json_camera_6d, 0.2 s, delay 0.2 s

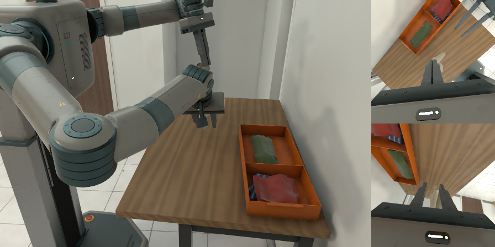R 68 0 949, 16 40 90, -99 2 17, 40. L 75 -224 1055, 24 92 31, -71 39 -59, 2. Base. Camera 625, -1 -89 -45
{"right": {"position": [0.068, 0.000, 0.949], "rotation": [-0.053, 0.915, -0.401, -0.986, 0.016, 0.168], "gripper": 0.040}, "left": {"position": [0.075, -0.224, 1.055], "rotation": [0.664, 0.077, -0.743, -0.706, 0.389, -0.591], "gripper": 0.002}, "base": [0.000, 0.000, 0.000]}

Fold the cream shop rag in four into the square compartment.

{"right": {"position": [0.068, 0.000, 0.949], "rotation": [-0.053, 0.914, -0.401, -0.986, 0.016, 0.168], "gripper": 0.040}, "left": {"position": [0.072, -0.212, 1.044], "rotation": [0.365, 0.207, -0.908, -0.905, 0.310, -0.293], "gripper": 0.000}, "base": [0.000, 0.000, 0.000]}
